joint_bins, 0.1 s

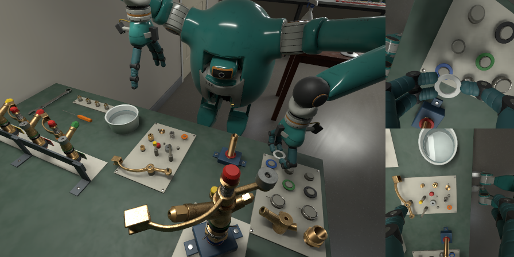R joints 147 73 -98 113 -57 88 64, 418 -163 248, -1 0 -100, -100 -1 1, 126, tips 0 -75 146, 12 74 147, -12 74 147. L joints 125 87 -109 122 -81 69 82, 428 279 62, 1 1 -100, 90 44 1, 28, tips 0 22 129, 12 -23 130, -12 -23 130. Torso joints 411. Base. Camera 881 174 537, -67 -27 -69, -39 92 2

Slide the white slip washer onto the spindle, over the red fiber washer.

128 128 128 128 128 128 128 255 128 128 128 128 128 128 128 128 128 131 118 134 126 134 132 124 26 128 128 128 128 128 128 128 128 128 128 128 128 128
